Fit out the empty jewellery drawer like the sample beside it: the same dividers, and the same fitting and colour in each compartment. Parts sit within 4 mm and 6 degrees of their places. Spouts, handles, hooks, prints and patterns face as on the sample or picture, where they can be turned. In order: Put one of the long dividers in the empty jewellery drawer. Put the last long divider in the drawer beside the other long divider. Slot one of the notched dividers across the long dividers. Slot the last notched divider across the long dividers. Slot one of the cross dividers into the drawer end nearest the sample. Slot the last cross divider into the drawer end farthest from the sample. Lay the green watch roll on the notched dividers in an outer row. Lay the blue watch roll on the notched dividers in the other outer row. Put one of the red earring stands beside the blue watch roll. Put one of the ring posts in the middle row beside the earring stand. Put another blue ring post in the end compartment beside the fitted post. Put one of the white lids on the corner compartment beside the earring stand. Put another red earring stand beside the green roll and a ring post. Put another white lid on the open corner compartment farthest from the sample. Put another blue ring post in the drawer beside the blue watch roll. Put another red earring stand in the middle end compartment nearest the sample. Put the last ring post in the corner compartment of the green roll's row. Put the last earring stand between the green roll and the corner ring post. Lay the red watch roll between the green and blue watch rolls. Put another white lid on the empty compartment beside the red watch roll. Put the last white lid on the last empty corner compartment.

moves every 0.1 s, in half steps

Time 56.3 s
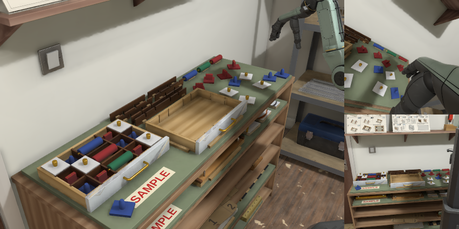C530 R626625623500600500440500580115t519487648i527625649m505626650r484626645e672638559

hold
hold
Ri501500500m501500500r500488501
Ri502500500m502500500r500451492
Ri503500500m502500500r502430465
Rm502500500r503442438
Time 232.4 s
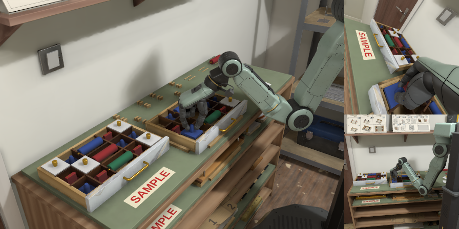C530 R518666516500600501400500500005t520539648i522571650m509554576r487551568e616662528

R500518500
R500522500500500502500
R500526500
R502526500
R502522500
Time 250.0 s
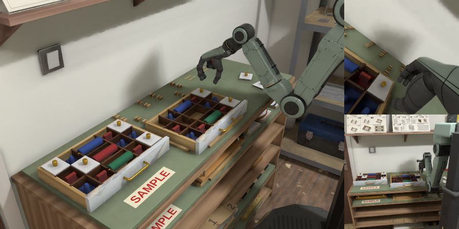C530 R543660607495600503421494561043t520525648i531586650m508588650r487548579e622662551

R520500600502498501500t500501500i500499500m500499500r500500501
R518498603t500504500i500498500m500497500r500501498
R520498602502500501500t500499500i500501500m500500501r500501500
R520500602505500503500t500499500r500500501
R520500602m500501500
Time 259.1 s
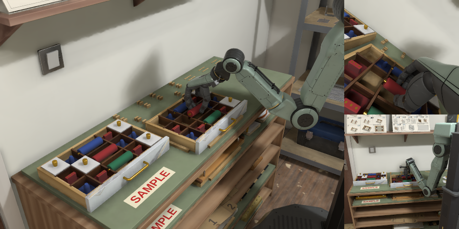C530 R526670556496600502421495561025t519532648i531576650m508576649r487552568e624665533

R500516498
R500512498
Rt501505499i499497499m500498500
Rt500501500i500499500m500500501
R500504498t500499500i500501500m500501500
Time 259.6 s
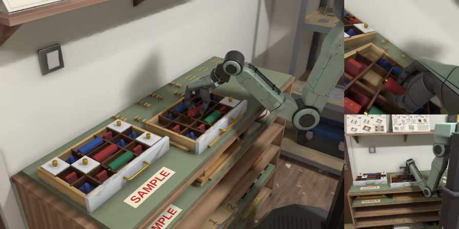C530 R525672556495600502421495561026t519532648i531577650m508576650r487552568e625665533

R500498500
R502494500t500499500i500501500m500501499
R502494500i500501500
Rt500497500i500503500m500504500
Rm500503500
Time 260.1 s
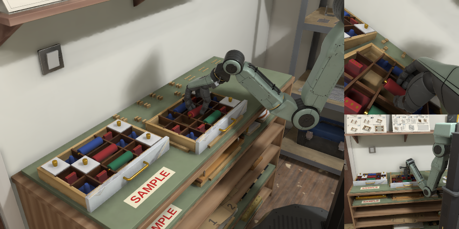C530 R526671556495600502420495560030t519530648i531579650m508579649r487552568e625665533

Rt500498500i500505500m500504500r500498504
Rt501499500i500503500r500498505
R500492500
R500474500
R500460500r500500502
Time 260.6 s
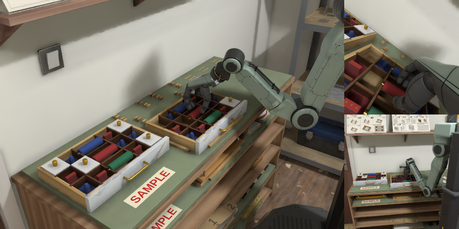C530 R526668556496600502420495560036t520528648i531583650m509583649r487550572e623664533

R500450500t500501501r500499505
R500456500r500499505
R500478500t500501500r500499504
Rr500500503
hold
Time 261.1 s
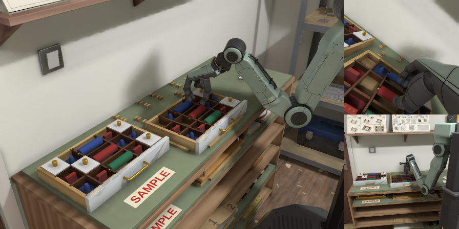C530 R526660556496600502421495560035t520529649i531583650m509583649r487548579e618663534

hold
Rt500499500i500502500
Rt499491502i498511502m499491494
Rt499477502i496526502m498478477
Rt500466500i494533500m499471456
Rt501469497i492528496m500480456
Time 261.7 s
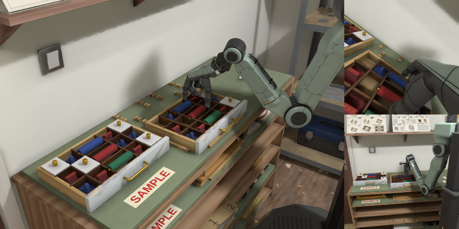C530 R526660556496600502421495561065t519501651i526615652m507555614r487549580e618663534

Rt501480497i493516496m501493467
Rm501500485
Ri498505498m501501493
hold
R506500507500502500500t499502501i499496501m500500499
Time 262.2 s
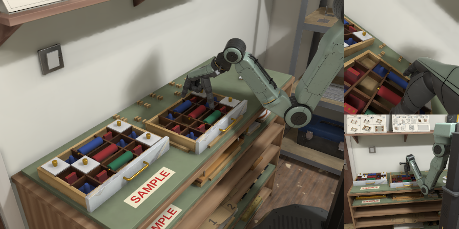C530 R526660556496600502421495561081t520487648i520622649m508553590r487549580e618663534

R519498520500506500500t499506501i499494501
R537498536500510500500t500509501i500492500
R557500550500514498500t500511501i500493499
R568500562500518498500
R572500567500520498500t500506499i500495499
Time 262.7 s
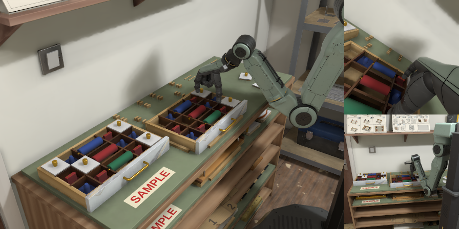C530 R540660569496600501429496570061t520501650i520609650m508553590r487549580e624665536

R574500569500524498500t500504498i500493500
R574500571501526498500t500507499i500490500
R574500571501526498500t500509500i500489500
R574500571501528498500t500510500i500489500
R574500571501530498500t500511500i500489500
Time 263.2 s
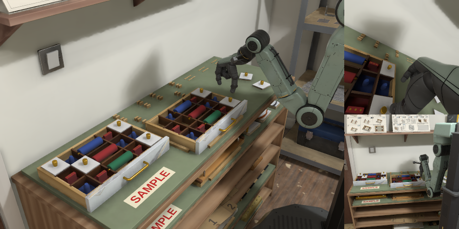C530 R560660588497600502449497586042t520513649i520594650m508553590r487549580e633666537

R574500569500530498500t500510500i500489500
R574500571500530498500t500510500i500489500
R574500571501530498500t500510500i500493500
R574500571501530498500t500510500i500495500
R574500571500530498500t500510500i500496500
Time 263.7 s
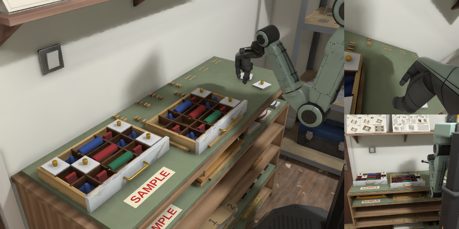C530 R581660608498600501475498597020t519528649i520581650m508552590r487549580e637666539

R574500571499528496500t500501499i501494499m500500499
R574500571501528496500t500499500i500499500m499500500
R575500573501526498500t500501500i500500501m500500501
R574504571500524498500t500502500i500499500m500500501
R572514567500524498500t501507499i501493498m500500498r500500498
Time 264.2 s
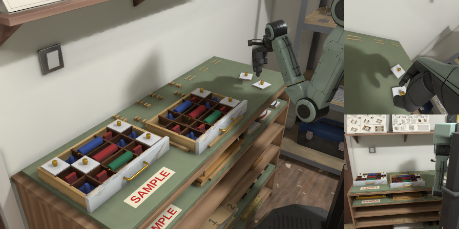C530 R602661627499600499499501600015t520531648i521578650m508552590r487549579e637666546

R564528561501520498500t500502500i500500499m500500499r500500501
R549540548501516498500t500501500r500500501
R527544526502512500500i499504501m500500501
R511534510502508500500
R503518503
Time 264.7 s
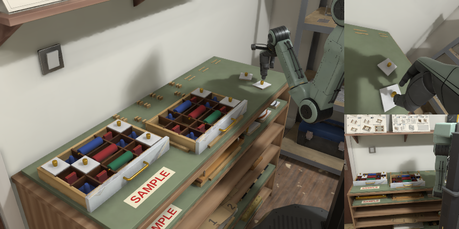C530 R611670635500600499511501599013t520533648i520579650m508552589r487549580e641666545

hold
hold
hold
R499506496
R499514494
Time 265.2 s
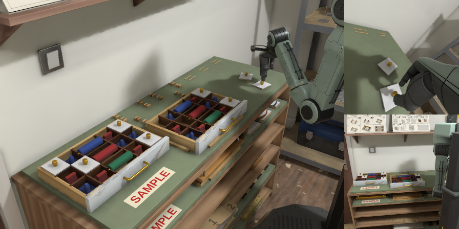C530 R611672635500600500511500599013t520533648i520579650m508552589r487549580e641666543

R499522496
R500526500t500501500i500498500
R500526500t500504500i501495500
R500522500
R500512500t499504500i500495500
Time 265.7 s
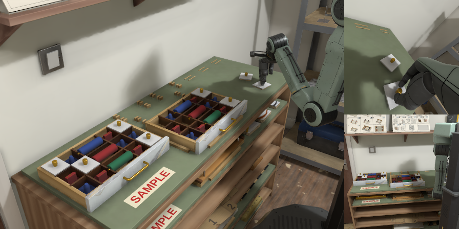C530 R611678635500600500511500599008t520537648i521574650m508552589r487549580e643667539

Rt499503500i500495500
R500500500t499503500i500495500
Rt500504500i501495500
Rt501500500i500498500
Rt501504499i501495498m500500499r500500498
Rt501508498i501491497m500500496r500500496
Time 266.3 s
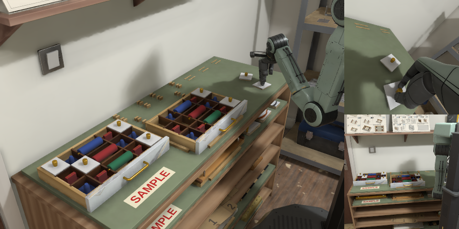C530 R611678635500600500511500599003t520539649i522570650m508552589r487549579e643667539

Rt501510497
R500496498t501510497i502491497m500500496r500500496
R500480498500498500500m500500496r500500497
R498460499500494500500t500508498i501491497m500500496r500500497
R490438492500486500500m500500496r500500497
